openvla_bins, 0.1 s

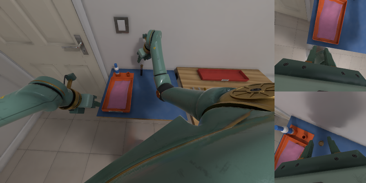R 35 -234 678, -26 21 94, 84 -44 33, 47. L -203 61 433, 15 26 95, 99 -1 -15, 26. Base. Camera 557, 0 -59 -81

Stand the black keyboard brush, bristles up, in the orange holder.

128 133 134 128 128 128 108 128 128 128 128 128 128 60 128 128 128
